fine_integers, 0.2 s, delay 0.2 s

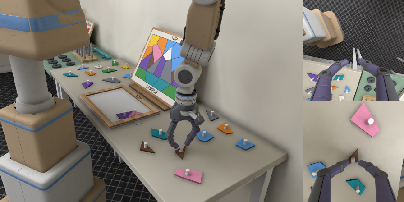R 99 -521 39, 0 0 -100, -76 64 0, 23, tips 0 -20 146, 0 20 146. L 270 410 172, 0 0 -100, 26 97 0, 25, tips 0 21 146, 0 -21 146. Base. Camera -551 -731 528, 80 39 -45, 45 -89 2
9874,-52136,3917,13244,-28465,9,2280,0,-1971,14582,0,1969,14649,27002,40960,17157,-4135,-31094,-36,2491,0,2085,14637,0,-2066,14640,0,0,0

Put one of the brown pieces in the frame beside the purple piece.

10273,-52020,2380,13246,-28463,-2,2307,0,-1906,14609,0,2031,14660,26997,40966,17153,-4134,-31093,-38,2491,0,2083,14641,0,-2056,14671,-6,-11,0
